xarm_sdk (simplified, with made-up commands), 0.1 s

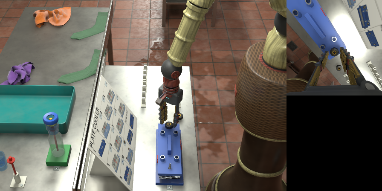R 497 214 959, 0 0 -100, 88 -47 0, 44. Base. Camera 467 1456 2160, 9 -76 -65, -99 -10 -1
arm.set_servo_cartesian([497.0, 213.5, 959.1, 179.9, 0.2, 62.2])
arm.set_gripper_position(282)
base.move(0.0, 0.0, 0.0)

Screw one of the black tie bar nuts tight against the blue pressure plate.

arm.set_servo_cartesian([497.3, 213.5, 959.1, 179.9, 0.2, 94.4])
base.move(-0.1, 0.0, 0.0)
